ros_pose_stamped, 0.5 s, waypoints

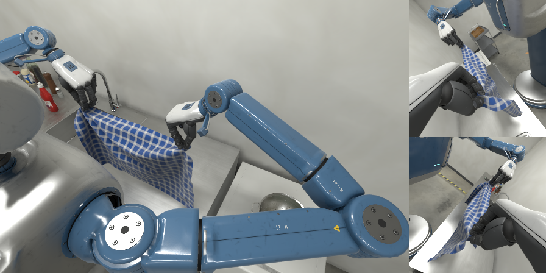R 462 -137 535, 2 2 -100, 0 100 2, 0, tips 21 53 178, 34 70 178, 10 71 179, -14 61 79, -31 59 72. L 459 342 529, 0 0 -100, 0 100 0, 0, tips 23 -60 175, 35 -77 178, 8 -76 177, -15 -61 80, -31 -60 72. Camera -10 -437 1149, 63 29 -72, 45 -89 3
right_pose: {position: {x: 0.4616, y: -0.1365, z: 0.5350}, orientation: {x: 0.001, y: 1.000, z: 0.008, w: 0.009}}
right_gripper: {position: 0.0000}
right_thumb: {thumb_x: 0.0210, thumb_y: 0.0533, thumb_z: 0.1784}
right_index: {index_x: 0.0336, index_y: 0.0702, index_z: 0.1782}
right_middle: {middle_x: 0.0104, middle_y: 0.0713, middle_z: 0.1788}
right_ring: {ring_x: -0.0141, ring_y: 0.0607, ring_z: 0.0794}
right_little: {little_x: -0.0311, little_y: 0.0592, little_z: 0.0724}
left_pose: {position: {x: 0.4594, y: 0.3422, z: 0.5287}, orientation: {x: 0.001, y: -1.000, z: 0.002, w: 0.001}}
left_gripper: {position: 0.0000}
left_thumb: {thumb_x: 0.0233, thumb_y: -0.0599, thumb_z: 0.1745}
left_index: {index_x: 0.0347, index_y: -0.0770, index_z: 0.1778}
left_middle: {middle_x: 0.0083, middle_y: -0.0760, middle_z: 0.1768}
left_ring: {ring_x: -0.0146, ring_y: -0.0607, ring_z: 0.0795}
left_little: {little_x: -0.0312, little_y: -0.0595, little_z: 0.0722}

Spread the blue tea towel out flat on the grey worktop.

right_pose: {position: {x: 0.4345, y: -0.1383, z: 0.5356}, orientation: {x: 0.000, y: 1.000, z: 0.009, w: 0.005}}
right_thumb: {thumb_x: 0.0252, thumb_y: 0.0946, thumb_z: 0.1616}
right_index: {index_x: 0.0284, index_y: 0.0533, index_z: 0.1710}
right_middle: {middle_x: 0.0072, middle_y: 0.0541, middle_z: 0.1693}
right_ring: {ring_x: -0.0148, ring_y: 0.0605, ring_z: 0.0794}
right_little: {little_x: -0.0306, little_y: 0.0592, little_z: 0.0724}
left_pose: {position: {x: 0.4329, y: 0.3417, z: 0.5308}, orientation: {x: 0.001, y: -1.000, z: 0.005, w: 0.006}}
left_thumb: {thumb_x: 0.0253, thumb_y: -0.0871, thumb_z: 0.1625}
left_index: {index_x: 0.0306, index_y: -0.0620, index_z: 0.1718}
left_middle: {middle_x: 0.0076, middle_y: -0.0635, middle_z: 0.1705}
left_ring: {ring_x: -0.0149, ring_y: -0.0612, ring_z: 0.0791}
left_little: {little_x: -0.0306, little_y: -0.0595, little_z: 0.0723}
